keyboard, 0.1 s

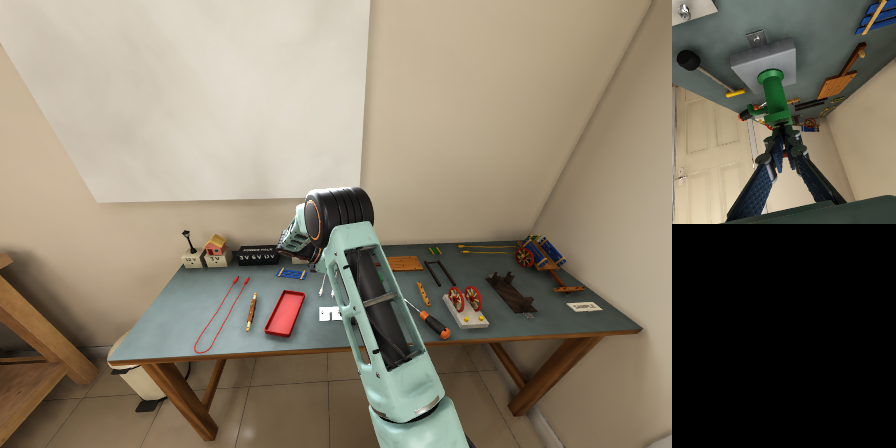R 108 527 565, 89 46 6, -7 0 100, 6. Base. Camera 666, 0 51 86, 100 0 0

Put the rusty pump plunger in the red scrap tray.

> x6
